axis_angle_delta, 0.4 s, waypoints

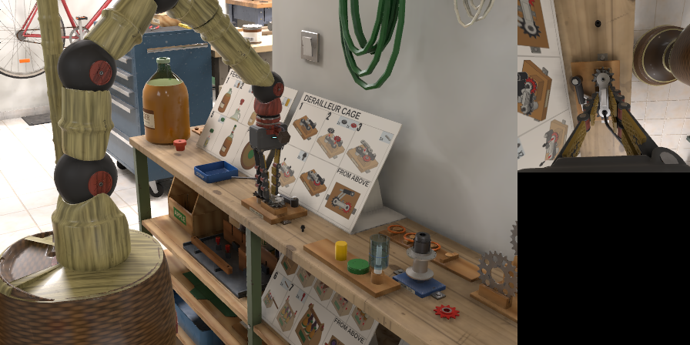R 479 272 69, 1 -1 -100, -94 -35 0, 22. Base. Camera 155 -1301 708, 17 92 -35, 98 -19 -1

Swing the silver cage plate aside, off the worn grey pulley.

position: 0.0 0.0 0.0; rotation: 0.91 -0.42 -0.01 0.2; gripper: 0.0
base: 0.0 0.0 0.0
